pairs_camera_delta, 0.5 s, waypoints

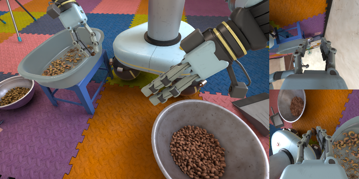R -146 -130 486, 41 84 36, -91 35 22, 15. L 43 -1 316, -67 48 57, -33 49 -81, 44. Camera 633, -4 -67 -74

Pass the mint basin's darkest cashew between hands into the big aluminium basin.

R: position x=+64 y=+100 z=-96 rotation rx=-8.5 ry=+16.5 rz=-7.8 grip=-4 | L: position x=-33 y=-4 z=+14 rotation rx=+0.6 ry=-7.3 rz=+5.9
